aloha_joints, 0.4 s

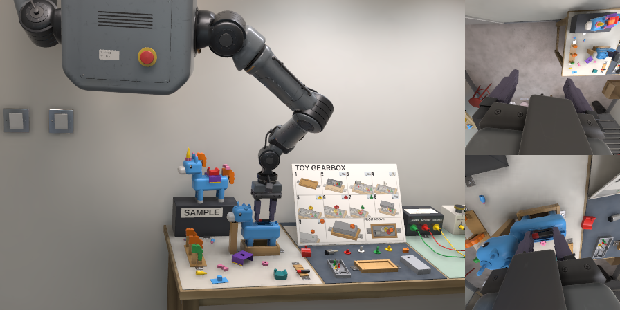R joints 14 53 -43 83 -60 -32 79, 356 -397 127, 0 0 -100, 23 -97 0, 42. L joints 148 23 -125 136 -47 32 -162, 320 108 591, 0 0 -100, 0 -100 0, 94. Torso joints 710. Base. Camera -1589 -297 838, 97 1 -25, 3 -100 6
[2.587, 0.409, -2.182, 2.372, -0.825, 0.553, -2.828, 1.00, 0.245, 0.917, -0.759, 1.441, -1.039, -0.566, 1.385, 0.45, 0.710, 0.000, 0.000, 0.000]

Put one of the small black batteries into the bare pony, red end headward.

[2.587, 0.409, -2.182, 2.372, -0.825, 0.553, -2.828, 1.00, 0.248, 0.903, -0.767, 1.415, -1.020, -0.565, 1.361, 0.36, 0.710, 0.000, 0.000, 0.000]
